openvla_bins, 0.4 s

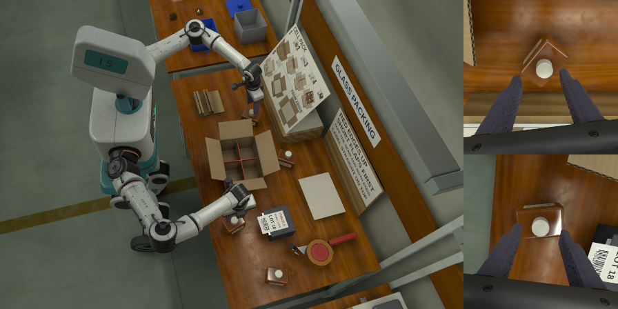R 14 255 1560, -6 45 89, 95 -25 19, 56. L 101 -228 1811, 5 44 90, -42 -81 42, 56. Base. Camera 2454, 5 -47 -88

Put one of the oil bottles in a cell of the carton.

128 128 128 128 128 128 111 127 128 137 128 125 129 111 128 128 128
